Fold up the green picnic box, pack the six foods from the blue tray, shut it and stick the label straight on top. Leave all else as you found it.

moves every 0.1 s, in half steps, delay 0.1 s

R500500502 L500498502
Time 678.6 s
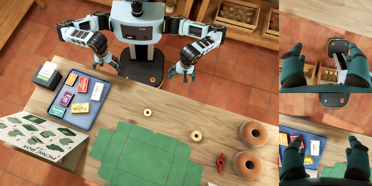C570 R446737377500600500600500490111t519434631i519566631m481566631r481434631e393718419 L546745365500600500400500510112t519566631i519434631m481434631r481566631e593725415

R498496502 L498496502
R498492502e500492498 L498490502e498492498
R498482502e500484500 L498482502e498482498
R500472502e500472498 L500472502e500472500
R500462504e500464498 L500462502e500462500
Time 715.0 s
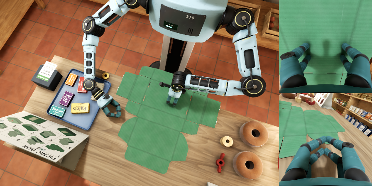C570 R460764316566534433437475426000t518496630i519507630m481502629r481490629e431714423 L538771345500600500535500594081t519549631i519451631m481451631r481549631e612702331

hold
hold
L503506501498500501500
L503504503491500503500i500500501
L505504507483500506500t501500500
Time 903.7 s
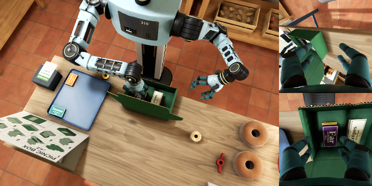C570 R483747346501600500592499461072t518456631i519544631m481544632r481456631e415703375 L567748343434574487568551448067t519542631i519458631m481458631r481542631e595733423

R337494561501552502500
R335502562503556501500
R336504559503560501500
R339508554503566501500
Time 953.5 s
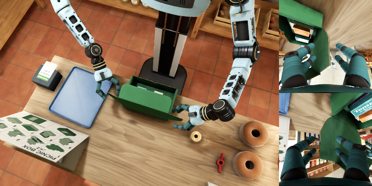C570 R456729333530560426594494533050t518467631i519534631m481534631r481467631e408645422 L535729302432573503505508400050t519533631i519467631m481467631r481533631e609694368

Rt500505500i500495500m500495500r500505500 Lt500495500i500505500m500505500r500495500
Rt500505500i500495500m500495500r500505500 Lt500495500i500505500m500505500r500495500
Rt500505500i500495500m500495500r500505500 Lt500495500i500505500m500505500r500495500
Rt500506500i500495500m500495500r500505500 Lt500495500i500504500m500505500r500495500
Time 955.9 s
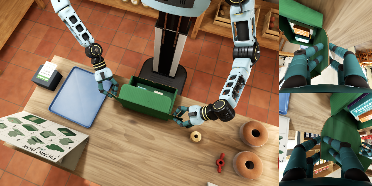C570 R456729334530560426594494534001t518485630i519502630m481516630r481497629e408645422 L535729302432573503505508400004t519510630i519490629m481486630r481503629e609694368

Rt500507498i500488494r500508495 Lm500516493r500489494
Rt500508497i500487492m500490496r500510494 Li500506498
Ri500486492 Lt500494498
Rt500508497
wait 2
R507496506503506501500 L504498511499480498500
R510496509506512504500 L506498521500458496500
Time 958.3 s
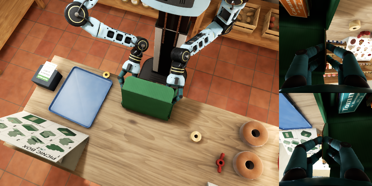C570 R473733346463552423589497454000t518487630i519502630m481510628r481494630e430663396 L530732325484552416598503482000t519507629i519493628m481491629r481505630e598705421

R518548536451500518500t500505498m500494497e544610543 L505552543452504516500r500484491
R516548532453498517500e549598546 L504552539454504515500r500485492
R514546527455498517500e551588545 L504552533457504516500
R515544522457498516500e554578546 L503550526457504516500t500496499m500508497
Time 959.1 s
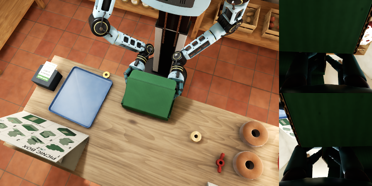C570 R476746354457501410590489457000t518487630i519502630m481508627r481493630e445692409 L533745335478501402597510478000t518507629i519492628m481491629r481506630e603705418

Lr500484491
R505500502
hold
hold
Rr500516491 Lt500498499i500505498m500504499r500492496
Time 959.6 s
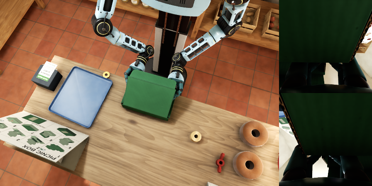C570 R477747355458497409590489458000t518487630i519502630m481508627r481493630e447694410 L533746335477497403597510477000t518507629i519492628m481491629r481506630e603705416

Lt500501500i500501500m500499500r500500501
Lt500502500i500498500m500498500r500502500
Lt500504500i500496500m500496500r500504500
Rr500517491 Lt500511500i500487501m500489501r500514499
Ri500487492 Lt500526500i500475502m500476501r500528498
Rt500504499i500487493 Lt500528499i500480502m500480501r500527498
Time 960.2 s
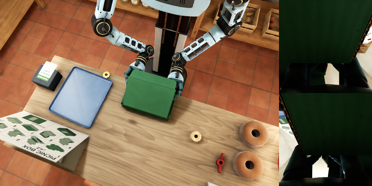C570 R477747355458497409590489458000t518487629i519502630m481508627r481493630e447694410 L532746336477497403597510476010t518514630i519488628m481487629r481512631e602705416

Ri500486492 Li500486502m500486501r500515500
Ri500485492 Lt500504501
Lt500496502i500497501r500499501
L505500513i500498500m500498500
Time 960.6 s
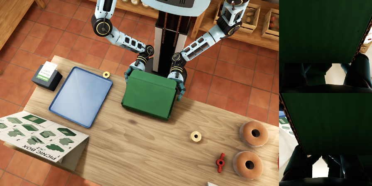C570 R477747355458497409590489458000t518488630i519502630m481508627r481493630e447694410 L532747336477497403597510476056t518540630i519468631m481468631r481536631e602705416

Rm500498500 L513500536
L520500559
L525498574
Rm500498499 L545496564506510498500
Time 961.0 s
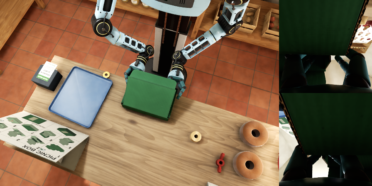C570 R477747355458497409590489458000t518488630i519502630m481508627r481493630e447694410 L533747340477498403597510476052t518535631i519466631m481466631r481534631e604704419

L573490537518526491500e614442513
Rr500518491 L601480496535544485500
Ri500486492r500518490 L618468460552558480500
Rr500517491 L590456443558550485500e648376445
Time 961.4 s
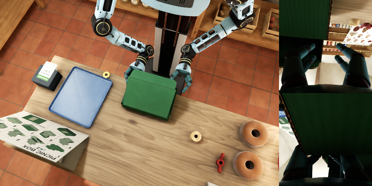C570 R477747355458497409590489459000t518488630i519503630m481508627r481493630e447694410 L544746347466508406594508466052t518535632i519466631m481466631r481534631e620696421

L536444442555524492500e581420465
R500500500 L487436447549498501500e535464451
Rr500517490 L463434452548482503500e518486412
L450430442559470504500e502504367
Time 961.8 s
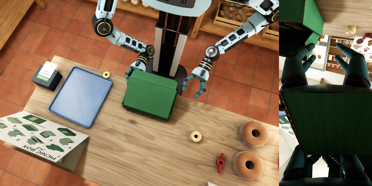C570 R478747355458497409590489459000t518488630i519503630m481508627r481494630e447694410 L554739338451538422587516453052t518535632i519466631m481466631r481534631e639680413

Rt500503499m500497499r500519489 L443424432573458501500e463538356
Rr500518490 L438416442584452501500
Rt500502499r500517491 L434408467590452501500
L433410493589450503500
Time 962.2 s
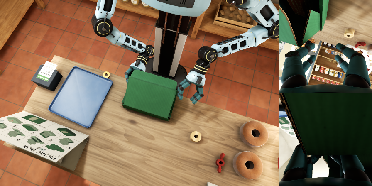C570 R477747355458497409590489459000t518488630i519503630m481509628r481494629e447694410 L546727326467564431594531483052t518535632i519466631m481466631r481534631e635685392

L434418507586444502500
L430446524577436501500
L421474540570426498500e335516408
L413502554561418492500e385464387
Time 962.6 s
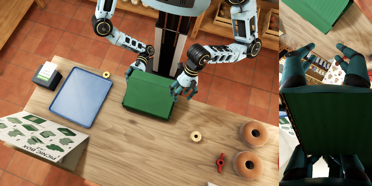C570 R477747355458497409590489459000t518488630i519503630m481509628r481494629e447694410 L536714326482590461591530528052t518535632i519466631m481466631r481534631e609698375

L415520557555412488500e418432377
Rr500517490 L419530558552410485500e426432399
L424534558552410485500e419452436
L432540557544420488500e431474468
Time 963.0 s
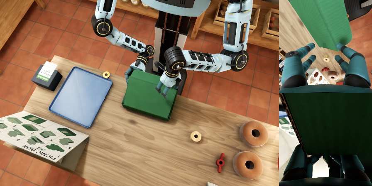C570 R477747355458497409590489459000t518488630i519503630m481509628r481494629e447694410 L522716335499599488568509573052t518535632i519466631m481466631r481534631e591691357

L446550554537436490500e455486487
L467558542524458495500e485492493
Rm500496498 L485560529e504492494
L497546516e511496494
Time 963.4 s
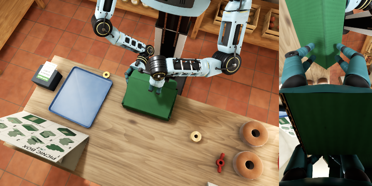C570 R477747355458497409590489459000t518488629i519504630m481509628r481494629e447694410 L513723344506599512535487593052t518535632i519466631m481466631r481534631e582687353

Le509498497
L501510502
hold
hold
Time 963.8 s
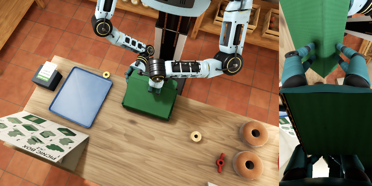C570 R477747355458497409590489459000t518488630i519504630m481509627r481494629e447694410 L512729346505599514532485594052t518535632i519466631m481466631r481534631e584687352

Rt500501500i500491495m500498499r500510495
Rt500501500i500498499m500499500r500502499
Rt500498500i500502500m500502500r500498500
Rt500496500i500503500m500504500r500496500 Li500499501
Rt500491500i500511500m500509501r500488500
Rt500479501i500531499m500524503r500475501 Lm500500501
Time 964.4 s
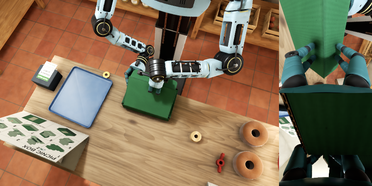C570 R477747355458497409590490459005t518485630i519507631m481512628r481491630e447694410 L512729346505599514532485594052t518535632i519466631m481466631r481534631e584687352

Rt500483501i500529500m500520503r500477501 Li500499500
Rt500488501i500519500
Rr500492500
Ri500501500m500503500
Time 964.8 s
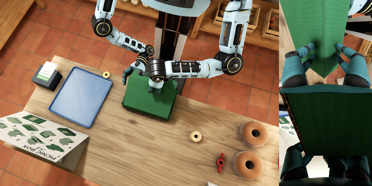C570 R477747355458497409590490459050t518467631i519534631m481532631r481469631e447694410 L512729346505599514532485594053t518535632i519465631m481466632r481534631e584687352

R505500513
R515500541e499516530
R525500574e498528556
R533498601e498538582 L500504504500498500500m500500499
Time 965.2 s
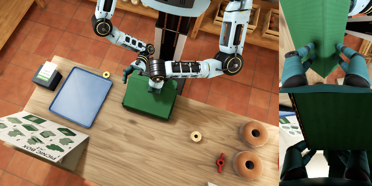C570 R478747358458498409590490459052t518466631i519534631m481534631r481467631e447695411 L512729346505599514532485594053t518535632i519465631m481466632r481534631e584687352

R524498615500498500500e486532595
R489494613507492502500e449510604
R444492602514484503500e409478611 L501504504494500502500i500501500
R402488586518478504500e376442615 L503510503479500506500e524490491
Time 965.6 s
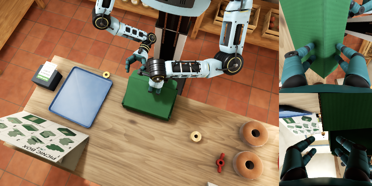C570 R480746376460500408591491460052t518466631i519534631m481534631r481466631e444700426 L512729346505599514531486594054t518535632i519465631m481465631r481534631e584687352

R381486570521474505500e373414599 L507516506464500511500e540490492
R382486557518476504500 L509520507452500516500
R405488544517480504500 L511524511451502518500
R442492528510488503500 L510524509449502519500t500499499
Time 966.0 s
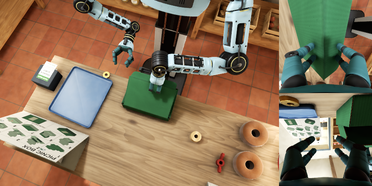C570 R462745387473511404596497472052t518466631i519534631m481534631r481466631e424688442 L513731346499600493532507595053t518535631i519466631m481466631r481534631e589686351

L510526509449500519500i500501500
L507526508449500519500
L507528508449500517500t501500500
L505528509447500518500
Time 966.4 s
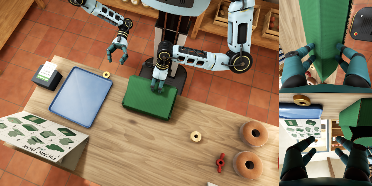C570 R457744390476514404597498476052t518466631i519534631m481534631r481466631e418681446 L514735347489593465530537588052t518534631i519466631m481466631r481534631e595688354

L504532511449500517500
L506536515453500517500
L506534515461502515500
hold
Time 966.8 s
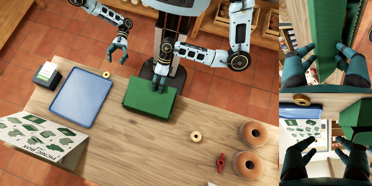C570 R457744389476514404597498476052t518466631i519534631m481534631r481466631e418681446 L514740348481578441525562574052t519534631i519466631m481465631r481534631e598691358

Lt499500501m500501501
L503504501496500501500
hold
Li500502500
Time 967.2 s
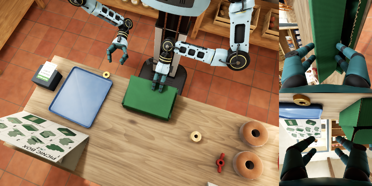C570 R457744389476514404597498476052t518466631i519534631m481534631r481466631e418681446 L514742349478573435524569569053t518534631i519465631m481465631r481534631e598693361

L503502501
L504512505496500501500
L507524512
L508526516509498497500i500503500
L508520516528498490500m500502499
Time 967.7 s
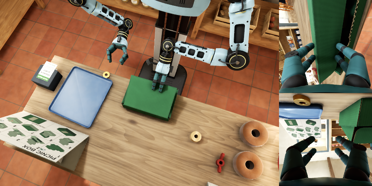C570 R457744389476514404597498476052t518466631i519534631m481534631r481466631e418681446 L515744350478572434523570568054t518535632i519465631m481465632r481534631e599693361

L507510514545498483500t500499499m500503499
L507506512555500482500
L507508512557500481500i500504499
L507514512559500480500m500503500
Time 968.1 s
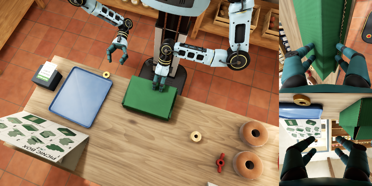C570 R457744389476514404597498476052t518466631i519534631m481534631r481466631e418681446 L516747352485587453528549583053t518534631i519465631m481465631r481534631e598693361

L506516511559500480500i500504499m500503500e481490484
L503518509559500480500i500505500
L502518506559500482500m500503500
L501520504558500483500i500504500m500503500
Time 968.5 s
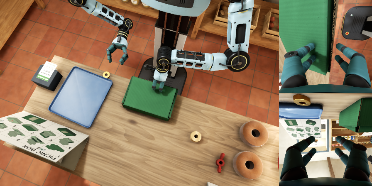C570 R457744389476514404597498476052t518466631i519534631m481534631r481466631e418681446 L517750355496599485532516593052t518534631i519466631m481466631r481534631e596692359

L501514502544500486500m500499500
L501508502525500493500
hold
Li500501500
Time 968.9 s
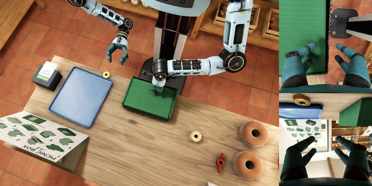C570 R457744389476514404597498476052t518466631i519534631m481534631r481466631e418681446 L517752355503600508532492594050t518534631i519468631m481467631r481534631e591691357

Lm500498500
hold
R492498501501500504500t500505500i500495500m500495500r500505500 L503504501i500500501
R468494506506498515500 L503508501m500498501
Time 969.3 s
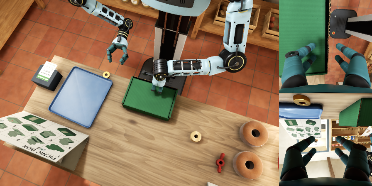C570 R457744389476514404597498476051t518466631i519534631m481534631r481466631e418681446 L517752355503600508532491594050t518534631i519468631m481466631r481534631e591691357

R434488512511496530500t500505500i500495500 Li500499501
R399482521519492546500t500505500i500495500m500495500r500505500 L503510501
R371478525524492559500t500501500i500498500m500499500r500501500 L503498501
R353476529527492567500t500504499i500494499m500494499r500506499 L503470501i500498501
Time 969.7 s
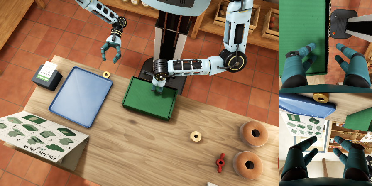C570 R445743391476517404596518479039t518473631i519528631m481528631r481472631e414675449 L517752355503600508532492594050t518534631i519468631m481467631r481534631e591691358

R347474530527490571500t500502500i500498500m500498500r500502500 L504438494
R343472531527490573500t500504499i500496499m500496499r500504499 L511406477i500499500
R344472533527490573500t500500501i500500501m500500501r500500501 L519394454m500501500
R344472533529492572500 L530392425
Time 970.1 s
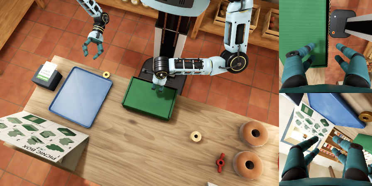C570 R419739396474521406582557491033t518476631i519525630m481525630r481475630e409658459 L517742353503600508532492594051t518534631i519466632m481465632r481534631e592690356

R343472531529492572500 L538396402
R343472531529492572500 L542400390e522430449
R345474530529492572500 L542406390e522424449
R347474531528492571500 L538414401e519422453
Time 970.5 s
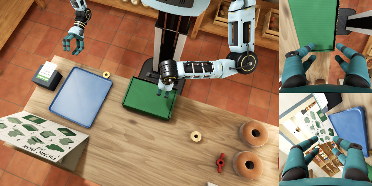C570 R393735401470525408551586507035t518475632i519526631m481526631r481474631e409647467 L523725338503600508532491594052t518534631i519466631m481466632r481534631e595682349

R359474529524492566500 L530432425e513436465
R381478525520494554500 L519458454e507456478
R415482517515496541500 L510480481
R452490509
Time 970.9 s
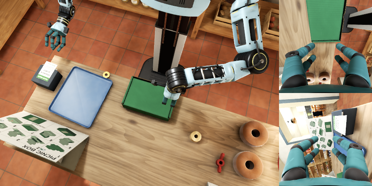C570 R370731405465526410517596521035t518475632i519526631m481526631r481474631e409644469 L527714326503600508532491594052t518534631i519466631m481466632r481534631e598671343

hold
R497498503501502504500
R503498501
hold
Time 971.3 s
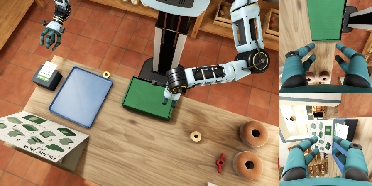C570 R365730406464526411510597524035t518475632i519526631m481526631r481474631e409644468 L527714325503600508532491594052t518534631i519466631m481466632r481534631e598670343

hold
hold
R504498500
L504500500
hold
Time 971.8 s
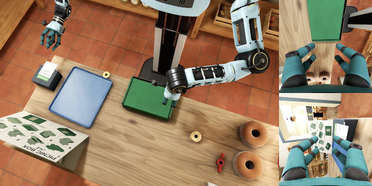C570 R365730406463526411510597524035t518475632i519526631m481526631r481474631e409644468 L527714325503600508532491594052t518534631i519466631m481466632r481534631e598670343

hold
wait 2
R503504501e500508500 L504506500e497506499
R504520500e500522500 L504520500e497520499
R504538500e499542498 L504540500e497538499
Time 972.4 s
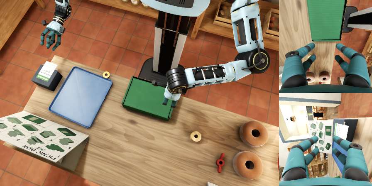C570 R365731406463526411510597524035t518475632i519526631m481526631r481474631e409644468 L527714325503600508532491594052t518534631i519466631m481466632r481534631e599670343

R503556501e498558494 L503556501e498552501
R503564501e497564493 L503564501e498558501
R503562501e498562494 L503562501e498558501
R503556501e499558498 L503558501e498556501
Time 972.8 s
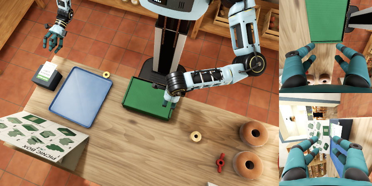C570 R365739406463526411510597524035t518475632i519526631m481526631r481474631e409652468 L527723325503600508532491594052t518534631i519466631m481466632r481534631e599677343

R503550501e500554500 L503554501e497554499
R503544501e501550504 L503546503e497552499
R503532503e503538507 L503534503e497544497
R503516501
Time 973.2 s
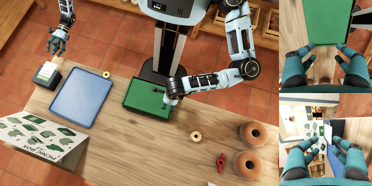C570 R365748406463526411510597524035t518475632i519526631m481526631r481474631e409662467 L527732325503600508532491594052t518534631i519466631m481466632r481534631e599686343

hold
hold
L503500501
hold
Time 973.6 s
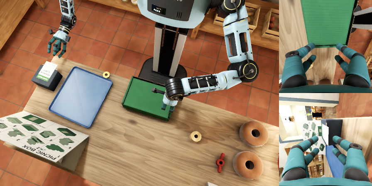C570 R365750406463526411510597524035t518475632i519526631m481526631r481474631e409664469 L527734325503600508532491594052t518534631i519466631m481466632r481534631e599690343

hold
R495510481
R486520463
R480524448
R480522446
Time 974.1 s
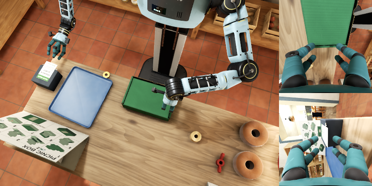C570 R364752402463526411510597524035t518475632i519526631m481526631r481474631e409666467 L528734325503600508532491594052t518534631i519466631m481466632r481534631e599690343

R482516451
R485510459
R490504472
hold
